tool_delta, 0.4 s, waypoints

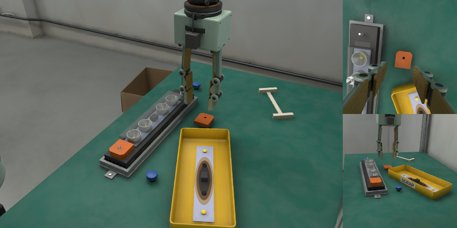R 60 483 766, -2 100 -1, 86 1 -51, 61. Camera 578, -2 57 82, 100 4 0

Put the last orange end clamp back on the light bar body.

R518508526499503500500
